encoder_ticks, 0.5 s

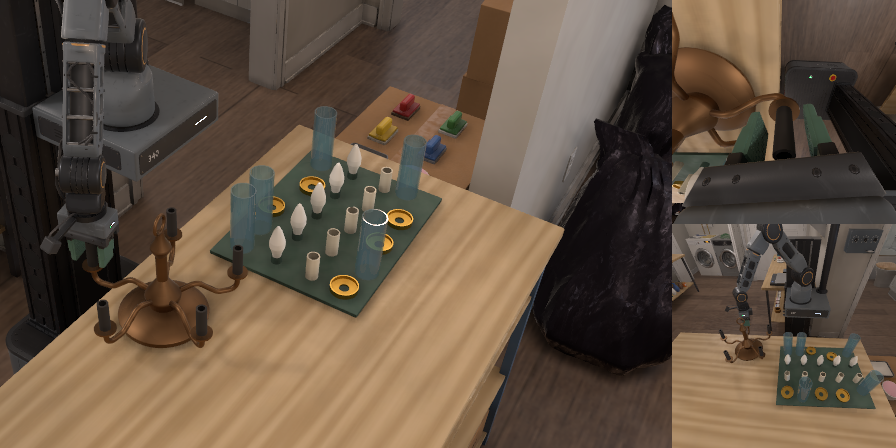R joints 59 34 116 0 30 18, 272 -346 112, 0 -1 -100, -97 -23 0, 46. Torso joints 588. Base. Camera 1192 -1237 1259, -33 69 -64, 87 49 9
2714,2431,3367,2046,2391,2258,46,588,0,0,2048

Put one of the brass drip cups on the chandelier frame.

2713,2395,3372,2046,2422,2259,77,588,0,0,2049
